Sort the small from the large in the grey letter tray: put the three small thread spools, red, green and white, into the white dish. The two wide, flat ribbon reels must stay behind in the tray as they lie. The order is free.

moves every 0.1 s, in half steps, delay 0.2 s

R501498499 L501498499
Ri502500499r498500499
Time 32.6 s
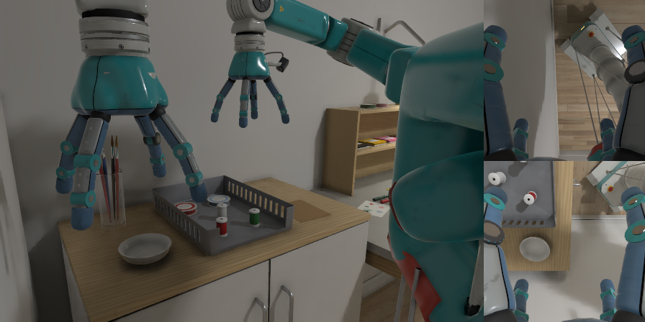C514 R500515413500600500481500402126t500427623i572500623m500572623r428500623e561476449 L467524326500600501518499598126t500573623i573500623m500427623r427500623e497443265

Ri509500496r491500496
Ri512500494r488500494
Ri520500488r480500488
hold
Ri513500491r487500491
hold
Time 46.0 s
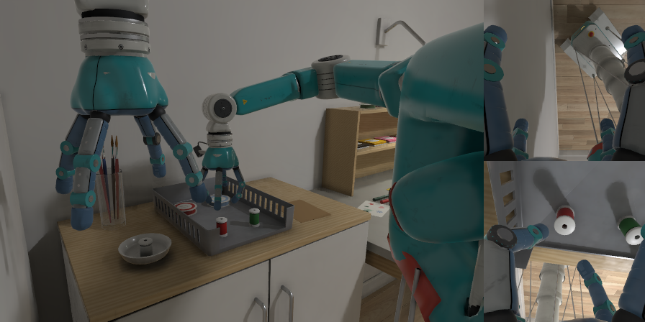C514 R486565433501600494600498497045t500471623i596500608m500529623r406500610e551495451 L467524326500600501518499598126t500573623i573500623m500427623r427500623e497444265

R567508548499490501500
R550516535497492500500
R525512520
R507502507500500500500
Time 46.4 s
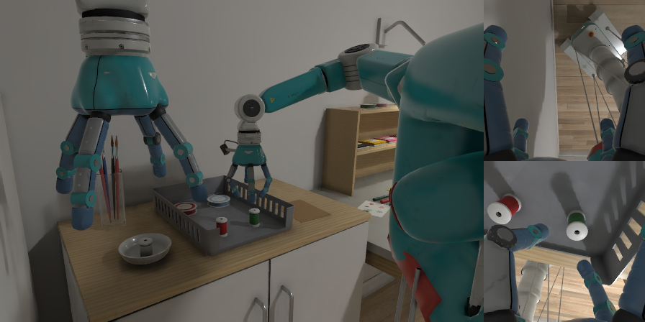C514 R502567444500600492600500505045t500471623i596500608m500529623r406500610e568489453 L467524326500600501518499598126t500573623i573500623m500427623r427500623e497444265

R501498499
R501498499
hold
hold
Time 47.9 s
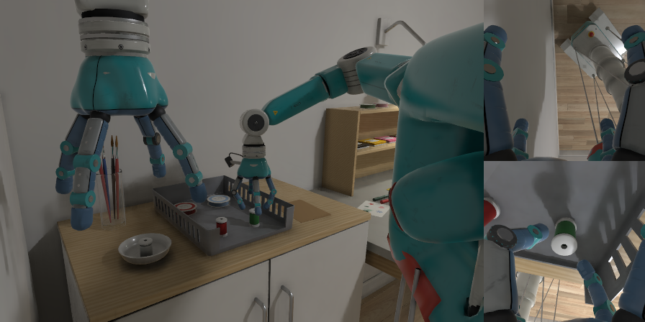C514 R504576446501600491600500505045t500471623i596500608m500529623r406500610e569491454 L467524326500600501518499598126t500573623i573500623m500427623r427500623e497444265

R501510499
hold
hold
hold
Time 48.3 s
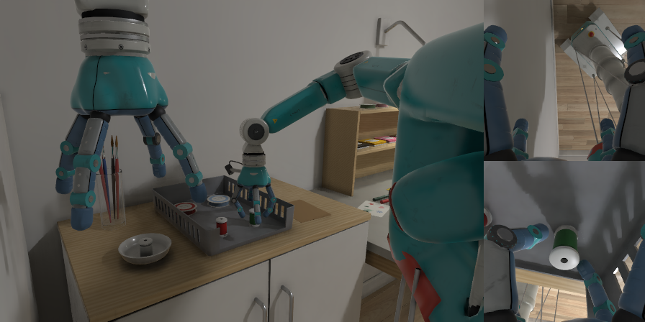C514 R503580445500600491600500505045t500471623i596500608m500529623r406500610e567494454 L467524326500600501518499598126t500573623i573500623m500427623r427500623e497444265

hold
hold
R501496501
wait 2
R501496499
hold
Rt500504500m500496500r498500498
R501498499t500512500m500488500
R501498496
Rt500512500m500488500
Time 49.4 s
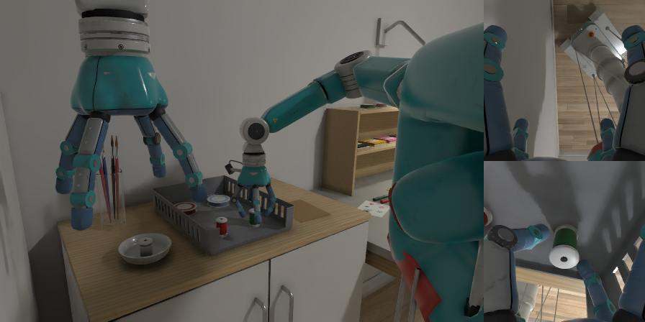C514 R503580445500600491600500505042t500472623i596500608m500528623r406500610e568494454 L467524326500600501518499598126t500573623i573500623m500427623r427500623e497444265

Rt500506500m500494499
Rt500505498i498500502m500493497r499500499
Rt500503500i499500500m500496500r498500498
Rt500505500m500496500
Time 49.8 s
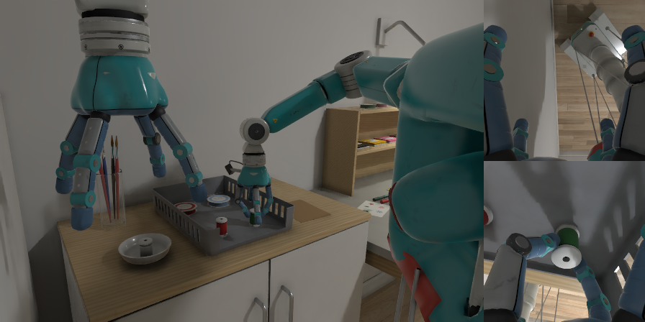C514 R504580445500600491600500505017t500485623i596500608m500516623r406500610e568494454 L467524326500600501518499598126t500573623i573500623m500427623r427500623e497444265

Rt500501500m500499500
Rt500504497i500500499m500493496r499500499
R500492500t500507495i498500501m500487492r502500502
R500464500i496500503m500488493r505500504
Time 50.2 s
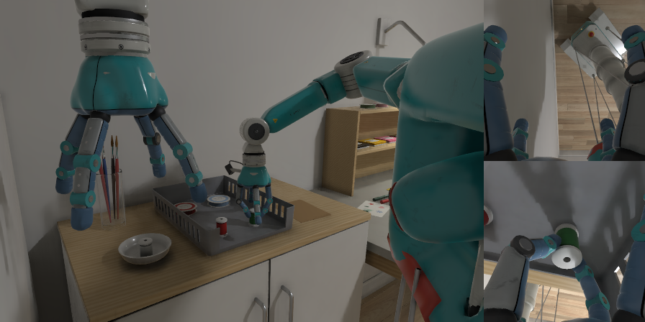C514 R503580445500600491600500505015t500487623i593500612m500515624r406500611e568494454 L467524326500600501518499598126t500573623i573500623m500427623r427500623e497444265

R499434499t500508496i496500503m500488494r506500504
R485418489500502500500i497500502r505500504
R467416480499504499500r505500503
R442440466500506497500r506500504e455498496
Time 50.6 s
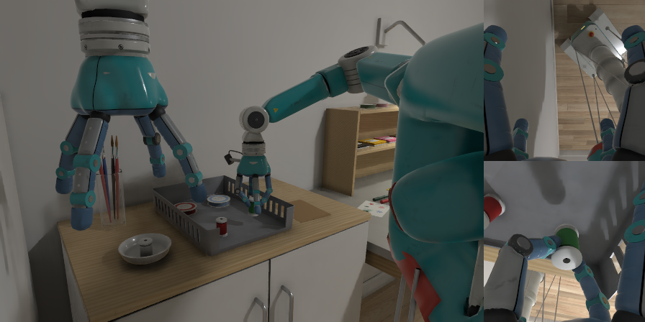C514 R503571445500600491600500505012t500488622i586500617m500513622r412500615e569491454 L467524326500600501518499598126t500573623i573500623m500427623r427500623e497444265

R422470452500506497500t500507497i501500499r504500502
R411488446500506497500r504500502
R411496446500506497500
R411496446501506499500r504500502
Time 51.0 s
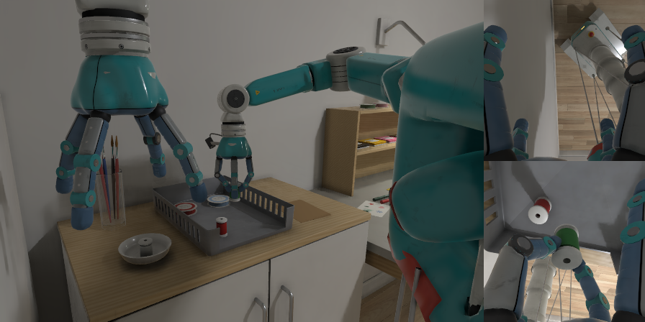C514 R489560436502600491600498501012t500488622i582500619m500513622r417500619e560490453 L467524326500600501518499598126t500573623i573500623m500427623r427500623e497443265

R411498443501506499500r504500502
R413498444500506500500
R411500446500504500500r504500502
R413502447500504497500
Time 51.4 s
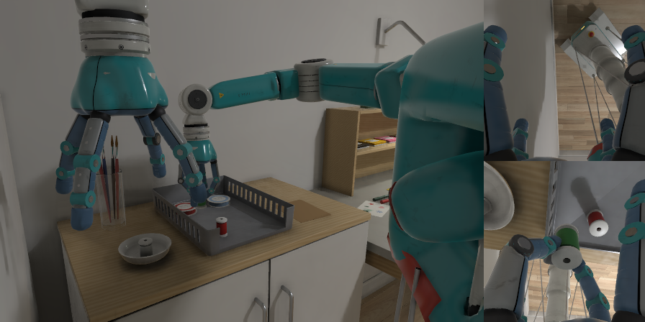C514 R469560424503600491600496496012t500488622i581500620m500513622r421500620e540497447 L467524326500600501518499598126t500573623i573500623m500427623r427500623e497444265

R417508448500506497500
R440522461
R464534475501504501500
R484524488
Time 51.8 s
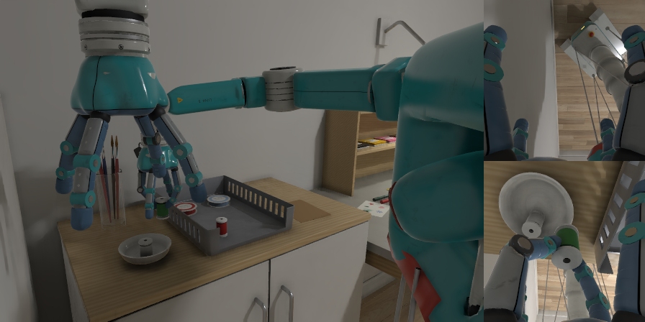C514 R450561413505599490600494493012t500488622i581500620m500513622r424500622e520502434 L467524326500600501518499598126t500573623i573500623m500427623r427500623e497444265

R496506496
hold
hold
R501520496
R501544493
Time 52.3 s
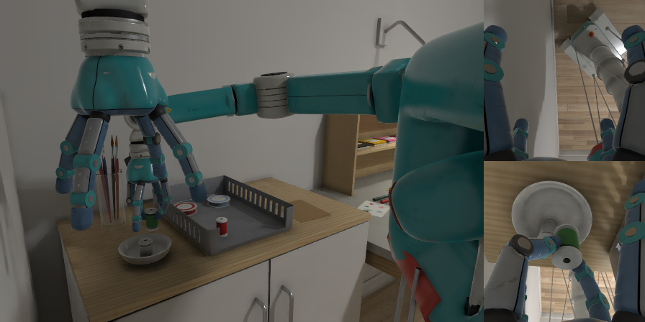C514 R447566411505599491599495491012t500488622i581500620m500513622r424500622e515505429 L467524326500600501518499598126t500573623i573500623m500427623r427500623e497444265

R500548494
R501542499500500500500
R501532499
R501520499
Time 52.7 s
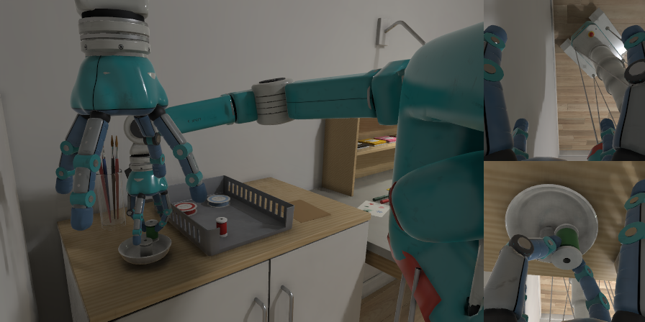C514 R446574410505599491599495491012t500488622i581500620m500513622r424500622e514509428 L467524326500600501518499598126t500573623i573500623m500427623r427500623e497444265

R501508501
hold
hold
hold
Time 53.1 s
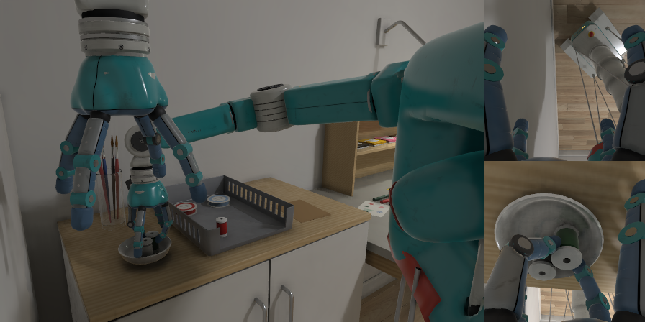C514 R446579410505599491599494491012t500488622i581500620m500513622r424500622e514512427 L467524326500600501518499598126t500573623i573500623m500427623r427500623e497444265

Rt500504498i502500499m500494497
Rt500501500i501500500m500499500
Rt500498500m500501500
R501498499t500497500m500503500
Rt500496500m500504500
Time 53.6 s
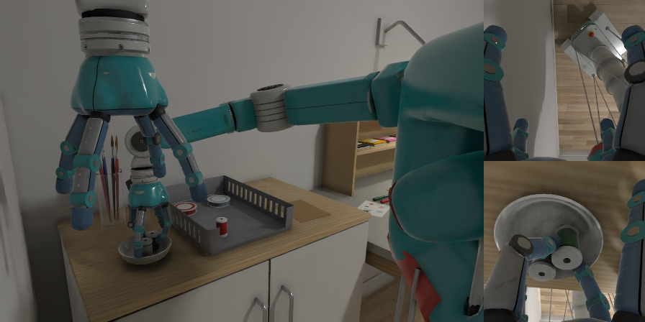C514 R446579410505599491599495491013t500487623i581500620m500514623r424500622e514512427 L467524326500600501518499598126t500573623i573500623m500427623r427500623e497444265

Rt500491500i504500497m500509500r494500497
Rt500491500i509500494m500509500r488500493
Rt500492500i511500492r487500492
Rm500504501r489500493
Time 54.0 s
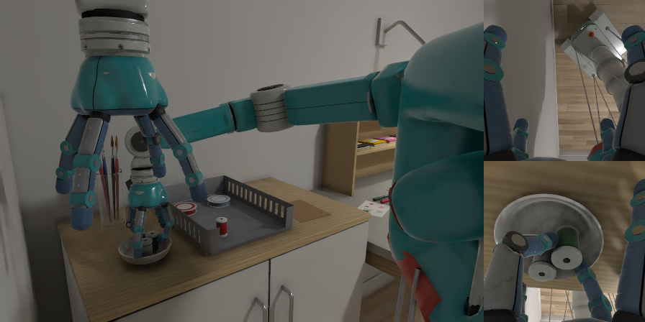C514 R446579410505599491599495491025t500481623i582500619m500519622r422500621e514512427 L467524326500600501518499598126t500573623i573500623m500427623r427500623e497444265

Ri507500494r490500493
Ri506500495r492500494
hold
Ri505500495r497500497
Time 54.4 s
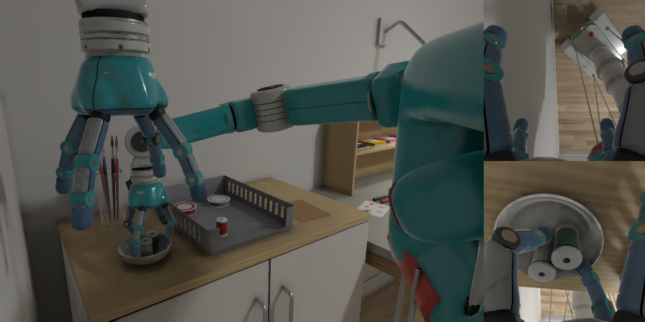C514 R446579410505599491599495491036t500475623i591500613m500525623r408500612e514512427 L467524326500600501518499598126t500573623i573500623m500427623r427500623e497444265

Ri503500498
hold
R501480499500498500500t500496501i502500498m500504500
R501448501500496500500i501500499
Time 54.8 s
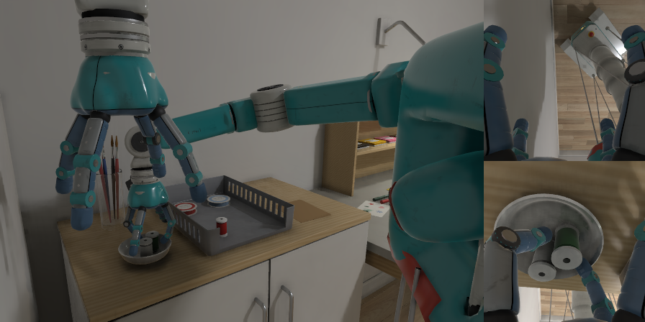C514 R446579410505599491599495491037t500475623i595500610m500525623r404500609e514512427 L467524326500600501518499598126t500573623i573500623m500427623r427500623e497444265

R513432509499488501500
R538438521499474501500
R557456533500466503500
R568476541500462503500
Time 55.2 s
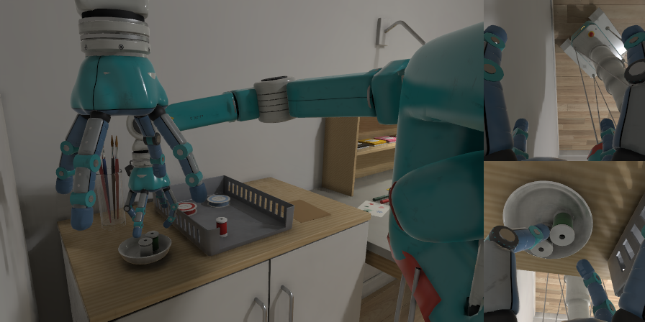C514 R449569411505599491600495499044t500471624i596500608m500528623r404500608e515507430 L467524326500600501518499598126t500573623i573500623m500427623r427500623e497444265

R574488544499462501500
R575494545499464501500
R575496545499464501500
R575498545499464501500
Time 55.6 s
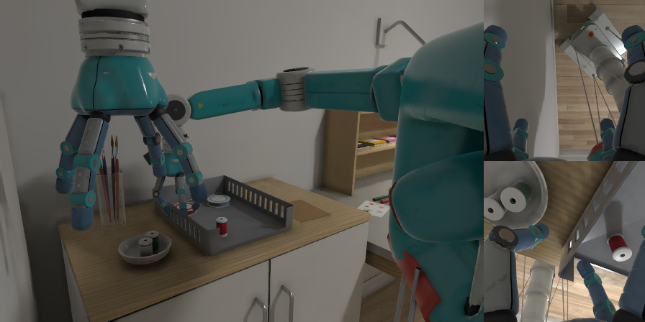C514 R464565420505600492596497527044t500471624i596500608m500529623r404500608e529502441 L467524326500600501518499598126t500573623i573500623m500427623r427500623e497444265

R568504541497466503500
R558514534499468501500
R538514521499478501500
R517506508
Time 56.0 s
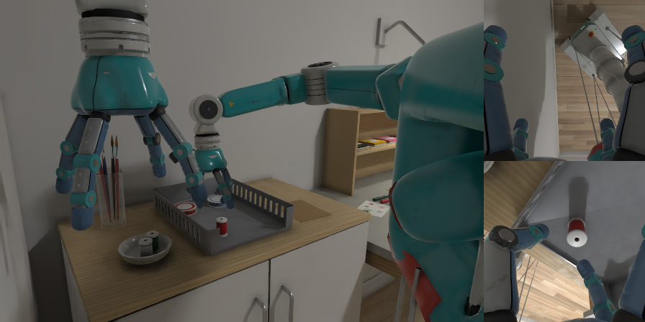C514 R479566430505600492586500552044t500471624i596500608m500529623r404500608e544499449 L467524326500600501518499598126t500573623i573500623m500427623r427500623e497444265

R504500501500498500500
hold
hold
R501516499
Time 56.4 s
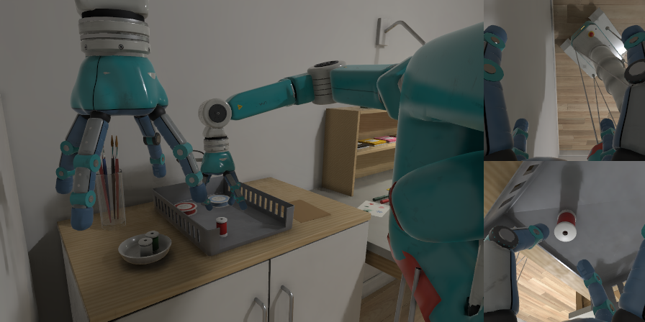C514 R483568432505600493582500558044t500471624i596500608m500529623r404500608e549498451 L467524326500600501518499598126t500573623i573500623m500427623r427500623e497444265

R504536498e494510497
R504544498
R503538497
R504532498
